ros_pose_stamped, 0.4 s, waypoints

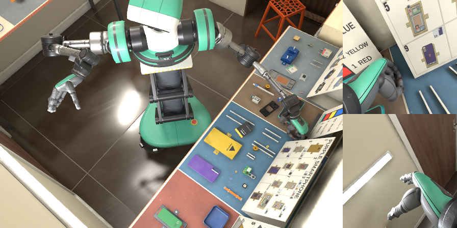R 438 -415 469, 92 -8 -38, -14 -98 -12, 96, tips 15 -12 123, 21 106 124, 4 106 125, -13 107 122, -28 104 102. L 519 586 -4, 17 -17 -97, -71 -71 0, 0, tips 18 -35 106, 19 -55 108, 6 -44 65, -10 -42 57, -22 -41 52. Base. Camera 1074 10 1461, -48 -1 -88, 12 99 -8
right_pose: {position: {x: 0.4376, y: -0.4150, z: 0.4686}, orientation: {x: -0.826, y: 0.091, z: -0.556, w: 0.010}}
right_gripper: {position: 0.0960}
right_thumb: {thumb_x: 0.0150, thumb_y: -0.0120, thumb_z: 0.1231}
right_index: {index_x: 0.0211, index_y: 0.1057, index_z: 0.1242}
right_middle: {middle_x: 0.0040, middle_y: 0.1063, middle_z: 0.1253}
right_ring: {ring_x: -0.0125, ring_y: 0.1067, ring_z: 0.1216}
right_little: {little_x: -0.0281, little_y: 0.1044, little_z: 0.1022}
left_pose: {position: {x: 0.5193, y: 0.5860, z: -0.0044}, orientation: {x: 0.917, y: -0.380, z: 0.112, w: 0.048}}
left_gripper: {position: 0.0000}
left_thumb: {thumb_x: 0.0176, thumb_y: -0.0352, thumb_z: 0.1061}
left_index: {index_x: 0.0193, index_y: -0.0547, index_z: 0.1079}
left_middle: {middle_x: 0.0063, middle_y: -0.0443, middle_z: 0.0647}
left_ring: {ring_x: -0.0102, ring_y: -0.0423, ring_z: 0.0572}
left_little: {little_x: -0.0217, little_y: -0.0415, little_z: 0.0519}
base: {forward: 0.0000, left: 0.0000, turn_left: 0.000}

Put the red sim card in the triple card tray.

left_pose: {position: {x: 0.5195, y: 0.5860, z: 0.0066}, orientation: {x: 0.917, y: -0.380, z: 0.112, w: 0.048}}
left_thumb: {thumb_x: 0.0185, thumb_y: -0.0371, thumb_z: 0.1053}
left_index: {index_x: 0.0193, index_y: -0.0525, index_z: 0.1068}
left_middle: {middle_x: 0.0063, middle_y: -0.0443, middle_z: 0.0666}
left_ring: {ring_x: -0.0103, ring_y: -0.0413, ring_z: 0.0591}
left_little: {little_x: -0.0208, little_y: -0.0405, little_z: 0.0539}
